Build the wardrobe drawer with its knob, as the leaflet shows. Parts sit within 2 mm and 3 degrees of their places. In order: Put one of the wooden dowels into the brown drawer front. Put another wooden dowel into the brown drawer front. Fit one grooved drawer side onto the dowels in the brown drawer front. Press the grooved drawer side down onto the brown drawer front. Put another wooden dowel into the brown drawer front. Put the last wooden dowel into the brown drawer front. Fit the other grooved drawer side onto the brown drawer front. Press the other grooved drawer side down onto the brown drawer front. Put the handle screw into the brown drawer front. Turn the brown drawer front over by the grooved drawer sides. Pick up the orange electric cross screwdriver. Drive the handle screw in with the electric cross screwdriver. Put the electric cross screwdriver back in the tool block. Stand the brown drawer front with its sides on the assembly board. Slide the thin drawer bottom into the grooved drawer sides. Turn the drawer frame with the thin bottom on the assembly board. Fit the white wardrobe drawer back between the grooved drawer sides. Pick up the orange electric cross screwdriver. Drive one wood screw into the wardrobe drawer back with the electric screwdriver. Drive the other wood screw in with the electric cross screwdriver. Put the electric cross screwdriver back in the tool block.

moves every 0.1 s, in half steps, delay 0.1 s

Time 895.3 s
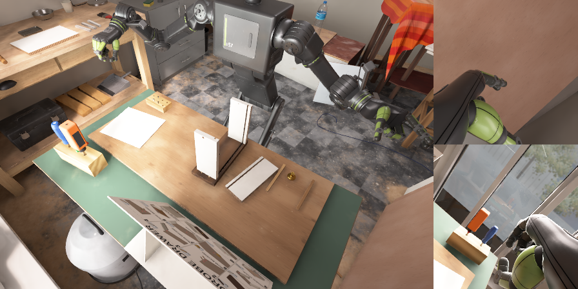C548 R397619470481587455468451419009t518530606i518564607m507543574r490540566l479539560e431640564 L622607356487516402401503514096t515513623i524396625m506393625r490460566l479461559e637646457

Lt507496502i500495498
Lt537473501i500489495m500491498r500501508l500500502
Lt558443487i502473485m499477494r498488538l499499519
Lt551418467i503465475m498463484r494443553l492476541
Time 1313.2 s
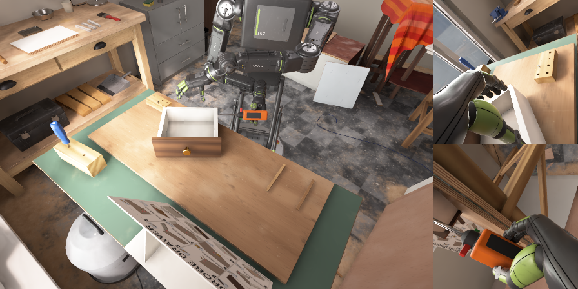C548 R548674459479453414502587451036t514522624i523573626m506572625r490543556l478542551e501673554 L477652462476597499597524499084t515504624i521406626m504406625r487404622l473409608e588608464

L506496500512472504500i500512500m500512500r500512500l500514501
L506496500512472506500t500498498m500512500r500512500l500512500
L506496500512470506500t500493499i500510500m500511500r500512500l500503500
L506498500514470504500t500491500i500505500m500505500r500505500l500502500
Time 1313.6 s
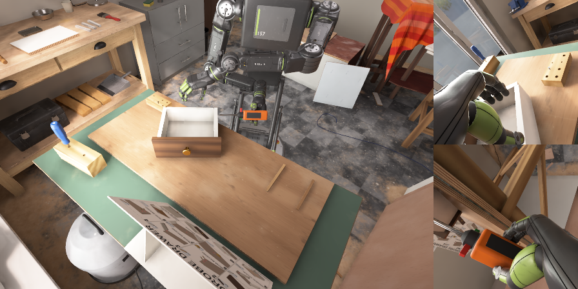C548 R548674459479453414502587451036t514522624i523573626m506572625r490543556l478542551e501673554 L478652461472596502594527520061t515495625i521419626m504420626r487419622l473423609e591608463

L506496500514470506500t500489500i500505500m500504500r500505500
R502498502 L506496500514470506500t500489500i500504500
L506496500514470506500t500494499i500506499m500504499e502516502
L506498500512470506500t500499500i500502500m500501500
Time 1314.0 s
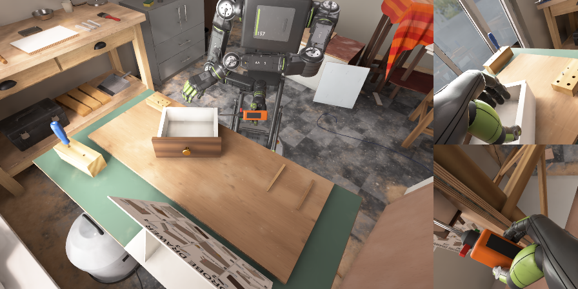C548 R548675459479453415502587451036t514522624i523573626m506572625r490543556l478542551e501673554 L479652461467594505585527544042t515483625i521425626m504427626r487427622l473425609e592612463

L506498500512470506500t500492499i500505499m500502499
L506496500514470506500t499500500i500499500m500499500
L506498500514470504500t500499500
L506502500512470504500e492508506
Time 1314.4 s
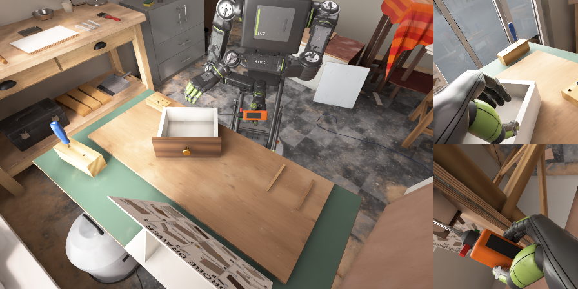C548 R548675459479453414502587451036t514522624i523573626m506572625r490543556l478542551e501673554 L479651460461592506571526565033t515477624i521430625m504429625r487427622l473425609e593616464

L506504502512470506500e492494502
L506504500512470506500
L506504500514470506500
L506506502514470506500
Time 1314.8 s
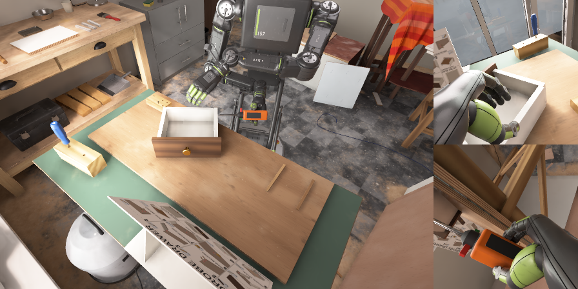C548 R548675459479453414502587451036t514522624i523573626m506572625r490543556l478542551e501673554 L480652460456590505553521582036t515479624i521428625m504428625r487427622l473425609e591618465

L506506502512470504500e486512512
L506506500512470504500e484500508
L506506500514470506500e484492506
L506504500514470506500
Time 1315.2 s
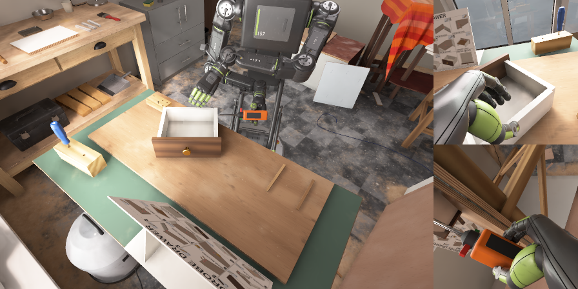C548 R548675459479453414502587451036t514522624i523573626m506572625r490543556l478542551e501673554 L481654460452588504532514594036t515479624i521428625m504428625r487427622l473425609e588620468

L506506500512472504500
L506508502512472504500e482510514
L506512502510476504500e486510512
L506520502506482504500e492512510
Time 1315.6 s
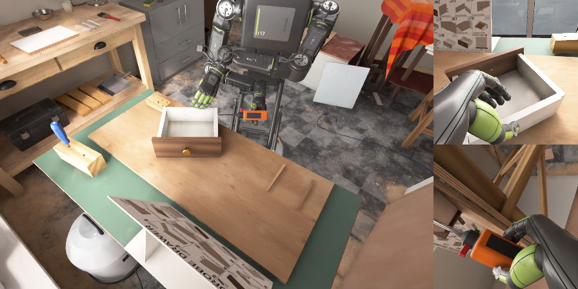C548 R548675459479453415502587451036t514522624i523573626m506572625r490543556l478542551e501673554 L481656459448585501509505599036t515479624i521428625m504428625r487427622l473425609e585621470

L506528500504490502500
R502496500 L506532500
L506528500
L504518502
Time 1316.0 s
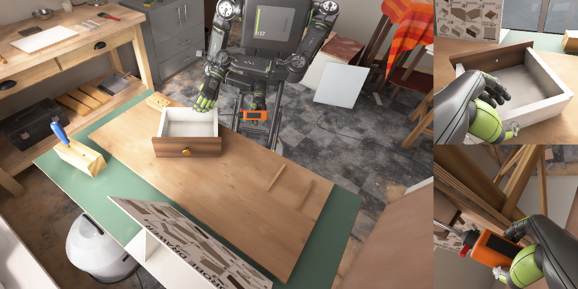C548 R548675459479453414502587451036t514522624i523573626m506572625r490543556l478542551e501673554 L482662459446584499501501600036t515479624i521428625m504428625r487427622l473425609e584625472

L504508502
hold
hold
hold
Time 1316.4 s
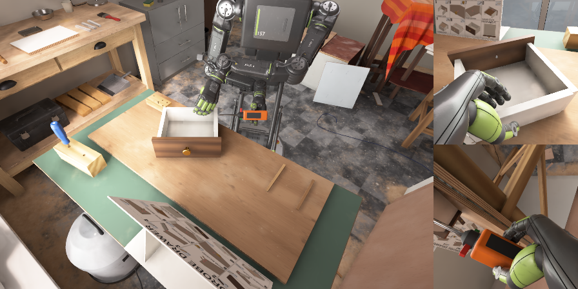C548 R548675459479453415502587451036t514522624i523573626m506572625r490543556l478542551e501673554 L483665459446584499501501600036t515479624i521428625m504428625r487427622l473425609e585626472

hold
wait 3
L500500500t500498500i500501500m500502500r500502500l500501500
L498504500t500495500i500504500m500504500r500505500l500504500
L492510502500498500500m500504500
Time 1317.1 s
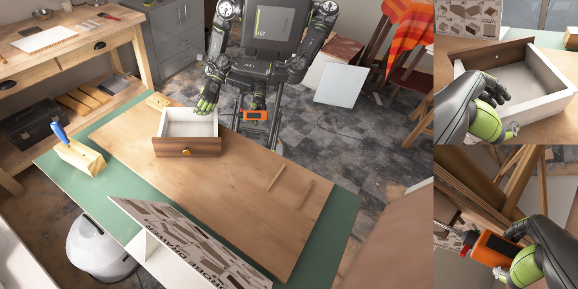C548 R548675459479453414502587451036t514522624i523573626m506572625r490543556l478542551e501673554 L482665459446584499501501600036t515479624i521428625m504428625r487428622l473425609e585626473

L488516502t499500500i500499500m499500500l500504500
L486518500t500490498i500504499m500502499
L486518500t500499500i500502500m500501500
L488514500500498500500t501490498i500505499m500503500
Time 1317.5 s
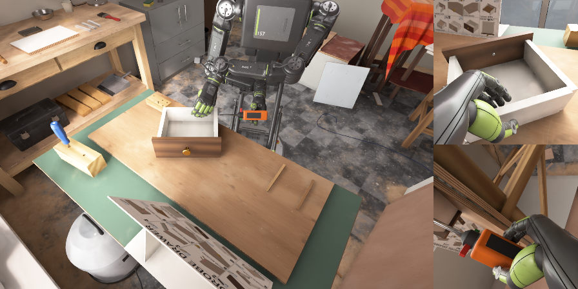C548 R548675459479453414502587451036t514522624i523573626m506572625r490543556l478542551e501673554 L479669459446584499500501600029t515474624i521430625m504431625r487432622l472430609e582628475

L490510502t502482494i500510498m500506499
L496506502t500497500i500501500m500501500
Lt499509502i500496501m500498500
L502500500t499513503m500497501
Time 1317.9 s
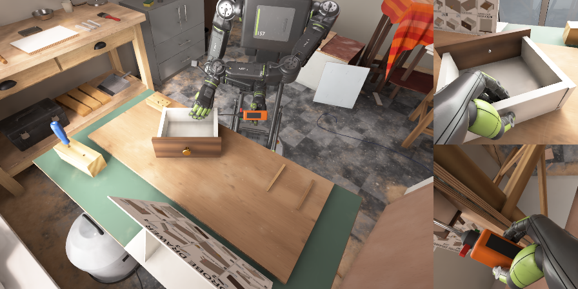C548 R548675459479453415502587451036t515522624i523573626m506572625r490543556l478542551e501673554 L477672459446584499499501600012t516464622i521437624m504436624r487432622l472430609e580628477

Lt500509502i500497501
Lt500502501i500499501
Lt500499500
Li500501500
hold
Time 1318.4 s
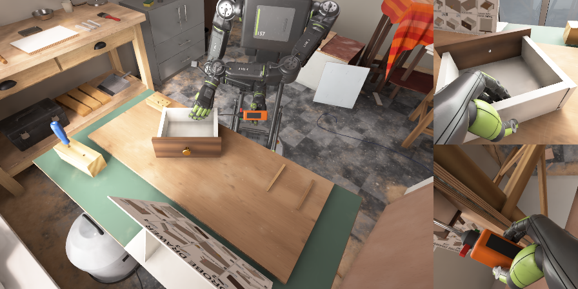C548 R548675459479453415502587451036t514522624i523573626m506572625r490543556l478542551e501673554 L477672459446584499499501600027t515474625i521432626m504433625r487432622l472430609e579629478

Rt503543481i499478494 Lt500494500i500507500m500505500r500505500l500505500
Li500506500
Lt500494500i500506500m500505500r500505500l500506500
Lt500495500i500507500m500505500r500505500l500506500
Lt500495500i500507500m500505500r500505500l500506500
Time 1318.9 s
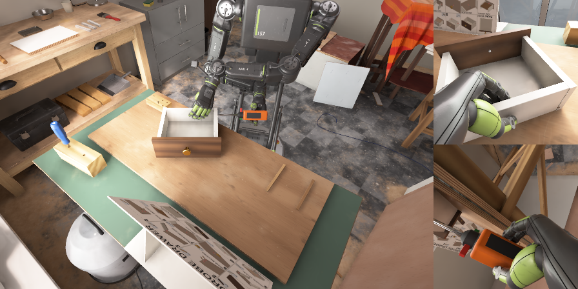C548 R548675459479453414502587451036t514522624i524572626m506572625r490543556l478542551e501673554 L477672459446584499499501600016t515468625i521438626m504437625r487437622l472435609e579629478

Lt500499500i500501499m500505500r500505500l500506500
Lt501489496i500507497m500502499r500507500l500505500
Lt503471488i499516494m500505497r501504499
Lt506456475i498524489m500510494r501507497l501503499
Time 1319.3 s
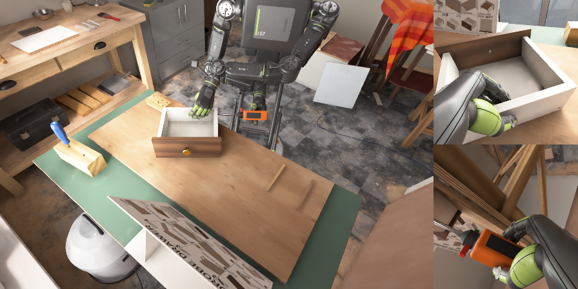C548 R548675459479453414502587451036t514522624i524572626m506572625r490543556l478542551e501673554 L477672459446584499499501600011t515467625i521442625m504441625r487442623l472442610e580628478

Lt507454472i498526487m501511494r501508496l501504499
Lt506454472i497526487m501511494
Lt506455473m501511495r501507497l501504499
Li497527487
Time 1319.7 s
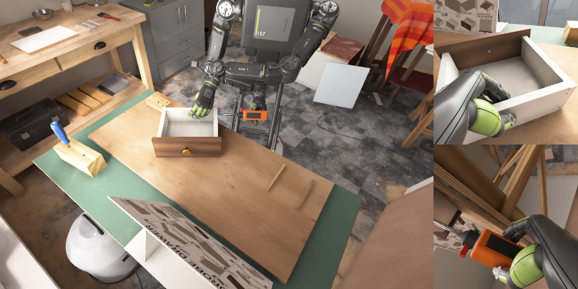C548 R548675459479453414502587451036t514522624i524572626m506572625r490543556l478542551e501673554 L477672459446584499500501600008t516465624i522442626m505442625r487442622l472443610e580629477

Ll502505499
hold
hold
hold
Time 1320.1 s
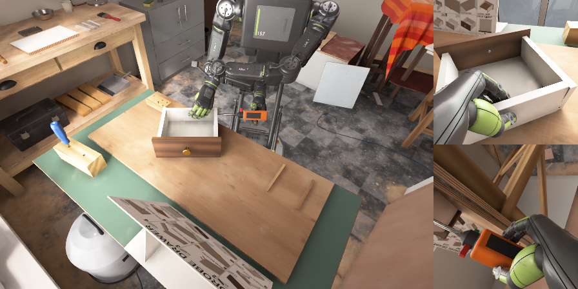C548 R548675459479453414502587451036t514522624i524572626m506572625r490543556l478542551e501673554 L477672459446584499500501600008t516465624i522442626m504442625r488442622l472443610e580629477

L502498502498498500500
hold
L502498504496498500500
L502500504496500500500
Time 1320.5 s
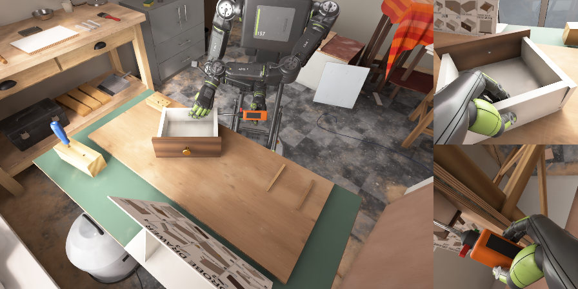C548 R548675459479453415502587451036t514522624i524572626m506572625r490543556l478542551e501673554 L477672459446584498500503600008t516465624i522441626m504442625r488443622l472444610e579629478

L502500504496500500500
hold
L502500502t504456474i498529486
hold
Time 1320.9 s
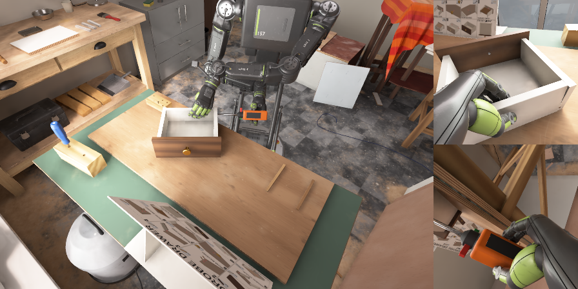C548 R548675459479453415502587451036t514522624i524572626m506572625r490543556l478542551e501673554 L477672459446584496500505600008t516464624i521441626m504442625r488443622l472444610e580629478

L504500502500498500500
hold
hold
Rt505543481
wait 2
Lt504457474r500489500l501487501
Lr501489500l499482502
Lr503489499l500482501
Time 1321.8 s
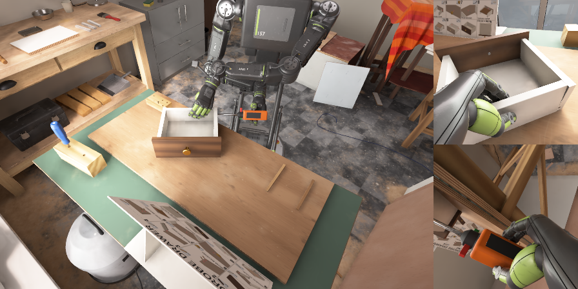C548 R548675459479453415502587451036t515522624i524572626m506572625r490543556l478542551e501673554 L477672459446584496500505600008t516464624i520440626m504441625r488438622l472438611e580629478

Lt504458475i499525488r501486500l502483499
Lm500513494r499485501l501489499
Li499526488l499493499
Ll497494499
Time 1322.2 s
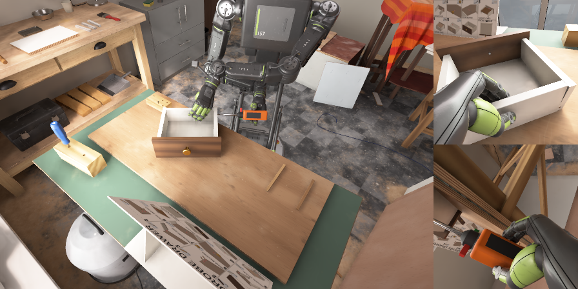C548 R548675459479453415502587451036t515522624i524572626m506572625r490543556l478542551e501673554 L477672459446584495500505600008t516463623i522440626m504440625r488420622l473417611e580629478

hold
hold
hold
L504500500
R502496502
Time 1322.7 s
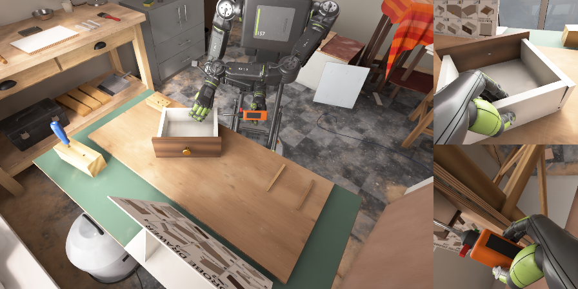C548 R548675459479453414502587451036t515522624i524572626m506572625r490543556l478542551e501673554 L477672459446584495500505600008t515463623i520439626m503440625r488418623l471412610e579629478

L504500502
R500496502500498502500
R500496502
R500498504 L504500502
R500498504498498500500 L506498502
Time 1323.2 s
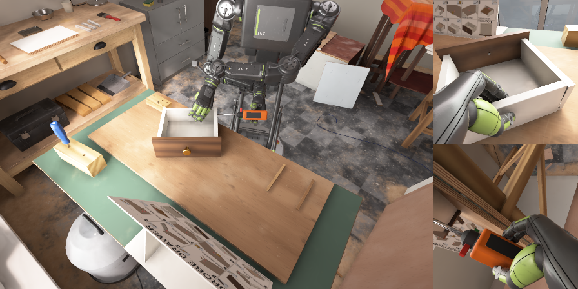C548 R548675459480453414502587451036t515522624i524572626m506572625r490543556l478542551e500673554 L477672459446584495500505600008t515463623i520439626m503440625r488418623l470412610e579629478

hold
L506498502
R498496502500498502500 L508498502
L510498500
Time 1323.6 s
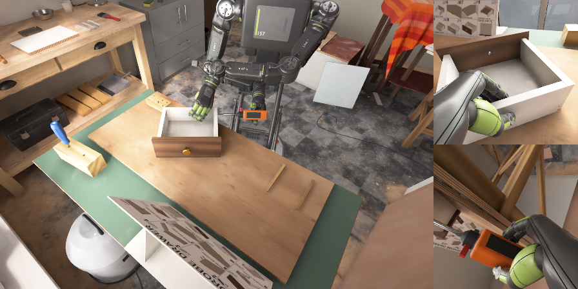C548 R548675459480452414503587451036t514522624i524572626m506572625r490543556l478542551e499673554 L477672460446584495500505600008t515463623i520439626m503440626r488418623l470412610e579629478

R498496502
L510496496e504492492
R496496500 L512496496
L512496496
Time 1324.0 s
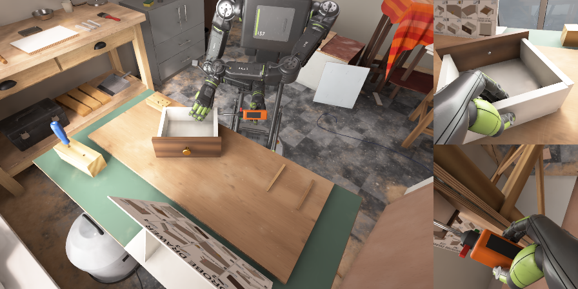C548 R548675460482453414504587452036t514522624i524572626m506572625r490543556l478542551e499672555 L477672460446584495500506600008t515463624i520440626m503440626r488418623l470412610e580628477

R494494500 L514496498
R492494500
R490496498 L514496496
R488496498 L516496496
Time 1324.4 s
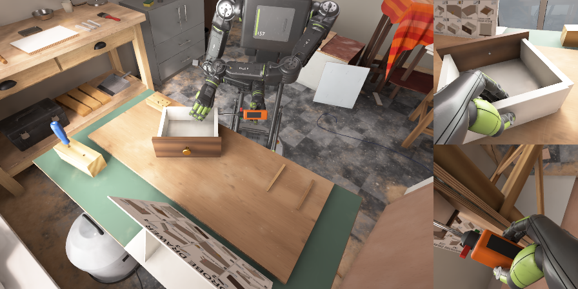C548 R548675460482453414504587452036t513522624i524572626m506572625r490543556l478542551e498672555 L477671460446584496500505600008t515463624i520440626m503440626r488418623l470412610e580628477

R486494498498502502500 L516496494
R486494498
R484494498t509543481i497478494 L518496492
hold
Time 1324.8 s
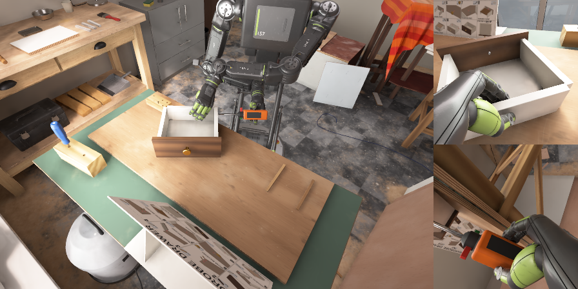C548 R548675460482454413505588452035t512522624i524572626m505573625r490543556l478542551e498672555 L477671461445584496501505600009t515464624i520440626m503440626r488418623l470412610e580628477

R484494496t508542482i498476492
hold
hold
hold
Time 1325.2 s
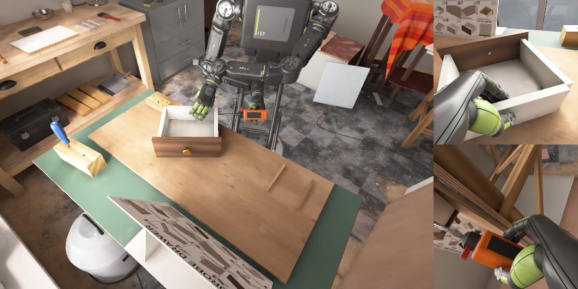C548 R547675460483454413505588452035t511522624i523572625m505572625r490543556l478542551e497672555 L478671461445584496501505600009t515464624i520440626m503440626r488418623l470412610e581628477

hold
hold
hold
hold
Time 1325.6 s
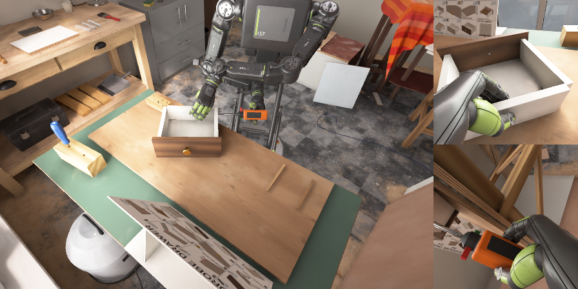C548 R547675460483454413505588452035t511522624i523572625m505572625r490543556l478542551e497672555 L478671461445584496501505600009t515464624i520440626m503440626r488418623l470412610e581628477

hold
hold
hold
hold
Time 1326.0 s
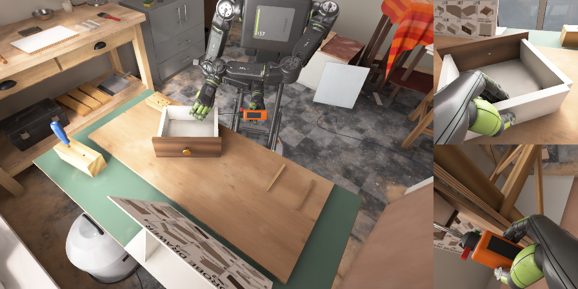C548 R547675460483454413505588452035t511522624i523572625m505572625r490543556l478542551e497672555 L478671461445584496501505600009t515464624i520440626m503440626r488418623l470412610e581628477

hold
hold
hold
hold
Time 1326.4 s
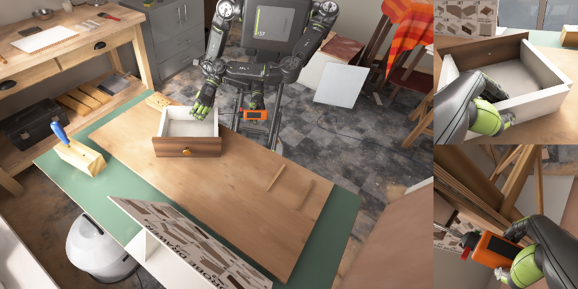C548 R547675460483454413505588452035t511522624i523572625m505572625r490543556l478542551e497672555 L478671461445584496501505600009t515464624i520440626m503440626r488418623l470412610e581628477

hold
hold
hold
hold
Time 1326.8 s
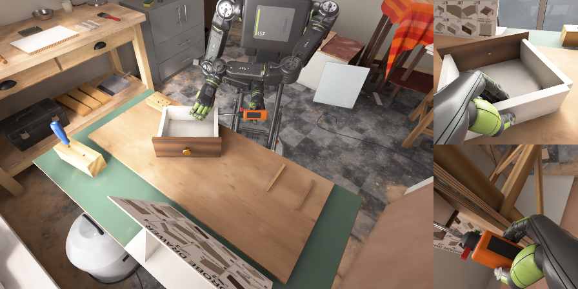C548 R547675460483454413505588452035t512522624i523572625m505572625r490543556l478542551e497672555 L478671461445584496501505600009t515464624i520440626m503440626r488418623l470412610e581628477

hold
hold
hold
hold
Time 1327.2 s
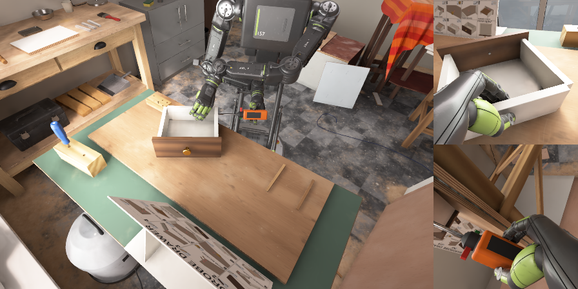C548 R547675460483454413505588452035t512522624i523572625m505572625r490543556l478542551e497672555 L478671461445584496501505600009t515464624i520440626m503440626r488418623l470412610e581628477

hold
hold
hold
hold
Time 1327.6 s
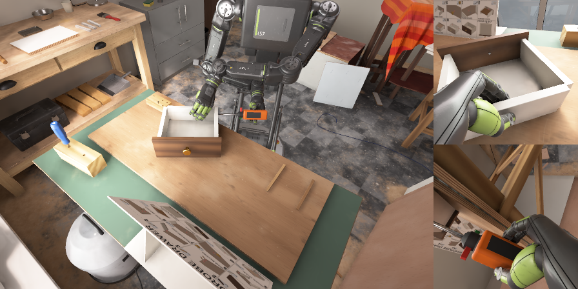C548 R547675460483454413505588452035t512521624i523572625m505572625r490543556l478542551e497672555 L478671461445584496501505600009t515464624i520440626m503440626r488418623l470412610e581628477

hold
hold
hold
hold
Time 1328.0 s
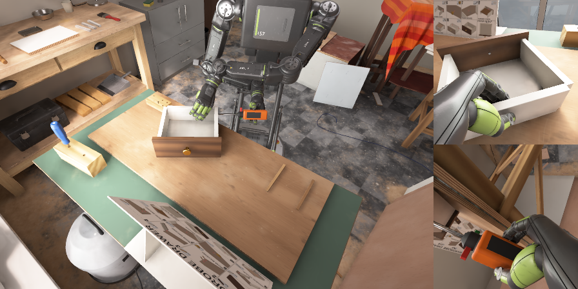C548 R547675460483454413505588452035t512521624i523571625m505572625r490543556l478542551e497672555 L478671460445584496501505600009t515464624i520440626m503440626r488418623l470412610e581628477

hold
hold
hold
hold
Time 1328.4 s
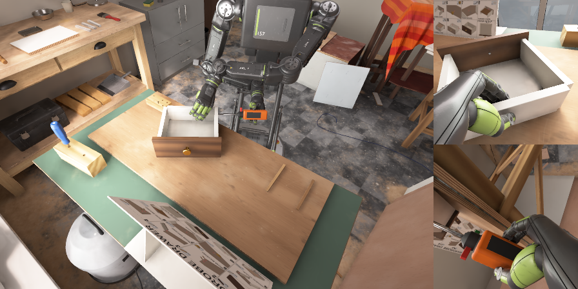C548 R547675460483454413505588452035t512521624i523571625m505572625r490543556l478542551e497672555 L478671460445584496501505600009t515464624i520440626m503440626r488418623l470412610e581628477

hold
hold
hold
hold
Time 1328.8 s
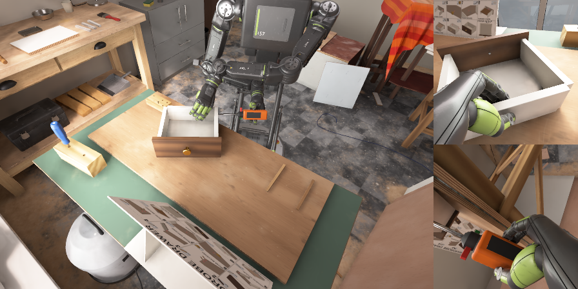C548 R547675460482454413505588452035t512521624i523571625m505572625r490543556l478542551e497672555 L478671460446584496501505600009t515464624i520440626m503440626r488418623l470412610e581628477

hold
hold
hold
hold
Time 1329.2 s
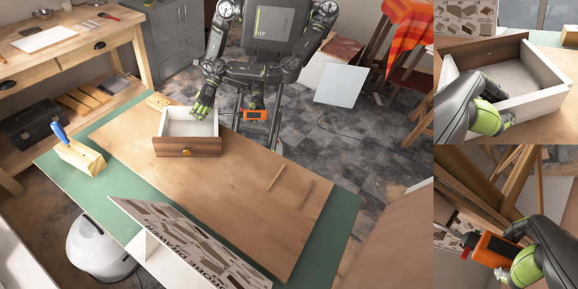C548 R547675460482454413505588452035t512521624i523571625m505572625r490543556l478542551e497672555 L478671461446584496501505600009t515464624i520440626m503440626r488418623l470412610e581628477

hold
hold
hold
hold
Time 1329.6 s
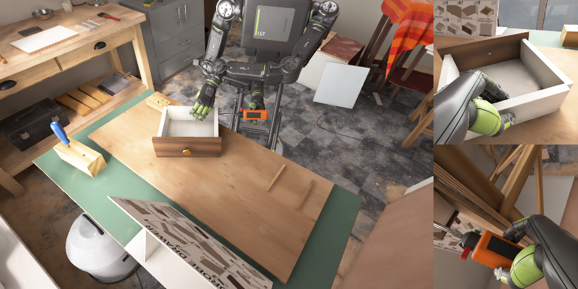C548 R547675460482454413505588452035t512521624i523571625m505572625r490543556l478542551e497672555 L478671460446584496501505600009t515464624i520440626m503440626r488418623l470412610e581628477

hold
hold
hold
hold
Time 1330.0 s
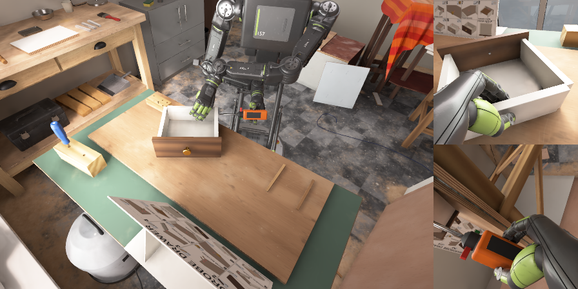C548 R547675460482454413505588452035t512521624i523571625m505572625r490543556l478542551e497672555 L478671460446584496501505600009t515464624i520440626m503440626r488418623l470412610e581628477

hold
hold
hold
hold
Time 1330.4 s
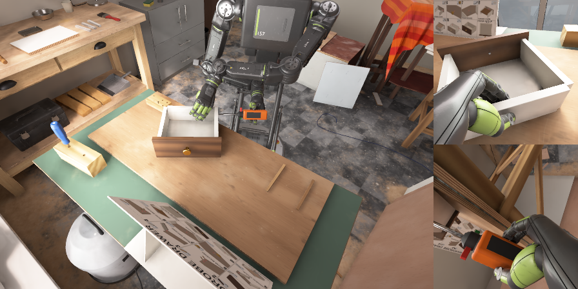C548 R547675460482454413505588452035t512521624i523571625m505572625r490543556l478542551e497672555 L478671460446584496501505600009t515464624i520440626m503440626r488418623l470412610e581628477

hold
hold
hold
hold
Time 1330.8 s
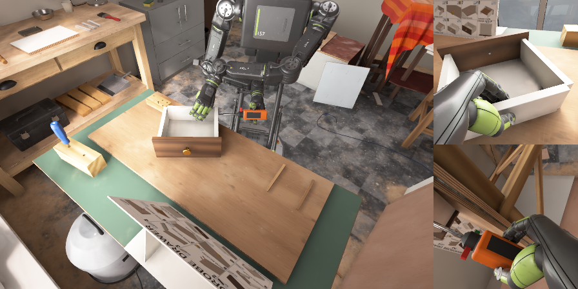C548 R547675460482454413505588452035t512521624i523571625m505572625r490543556l478542551e497672555 L478671460446584496501505600009t515464624i520440626m503440626r488418623l470412610e581628477

hold
L516498494
L514500492
R490494498
L514500492
hold
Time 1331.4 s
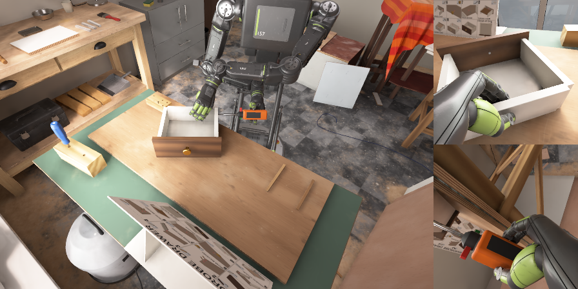C548 R547675460482454413505588452035t512521624i523572625m505572625r490543556l478542551e497672555 L478672460446584496501505600009t515464624i520440626m503440626r488418623l470412610e581629477

L514500492
L514500492
L514500492
L514500490
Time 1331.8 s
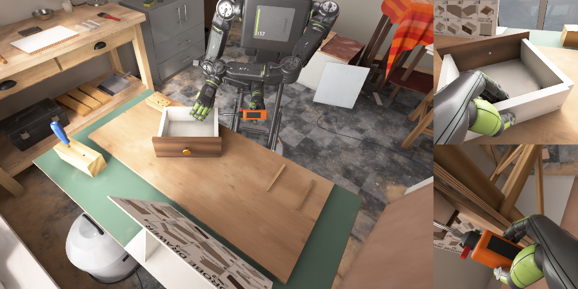C548 R547675460482454413505588452035t512521624i523572625m505572625r490543556l478542551e497672555 L478672460445584496501506600009t515464624i520440626m503440626r488418623l470412610e581629477

hold
L514500490
hold
hold
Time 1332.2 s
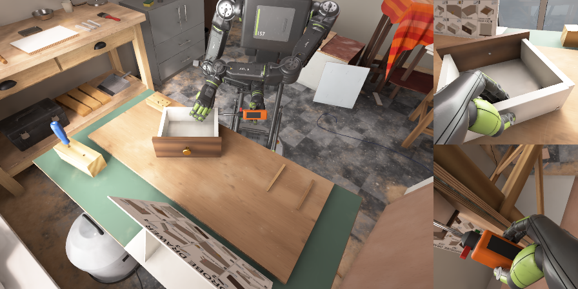C548 R547675460482453413505588452035t512521624i523572625m505572625r490543556l478542551e497672555 L478672460445584496501506600009t515464624i520440626m503440626r488418623l470412610e581629477

L514500490
Rt506543482i498477493m500479492
hold
hold
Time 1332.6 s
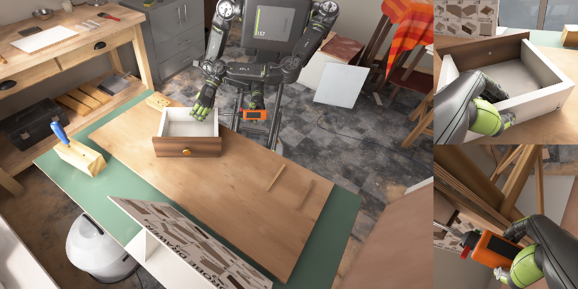C548 R547675460482453413505588452035t512521624i523572625m505572625r490543556l478542551e497672555 L478672460445584496501505600009t515464624i520440626m503440625r488418623l470412610e581629477

hold
hold
hold
hold
